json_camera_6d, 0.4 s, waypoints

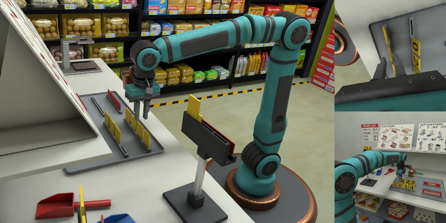R -92 16 1148, -10 87 48, -88 15 -46, 22. Camera 678, 10 -87 -48
{"arm": {"position": [-0.092, 0.016, 1.148], "rotation": [0.472, 0.461, -0.751, -0.876, 0.152, -0.457], "gripper": 0.022}}

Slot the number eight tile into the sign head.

{"arm": {"position": [-0.096, 0.050, 1.165], "rotation": [0.469, 0.462, -0.753, -0.878, 0.150, -0.454], "gripper": 0.022}}
